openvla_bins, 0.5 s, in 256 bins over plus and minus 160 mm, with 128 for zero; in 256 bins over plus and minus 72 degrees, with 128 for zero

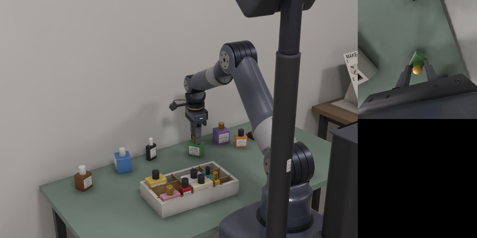R 65 75 1915, 2 92 40, -32 -37 87, 37. Base. Camera 899, -2 -92 -39

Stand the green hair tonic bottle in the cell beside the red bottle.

128 126 127 128 128 128 0 128 128 128
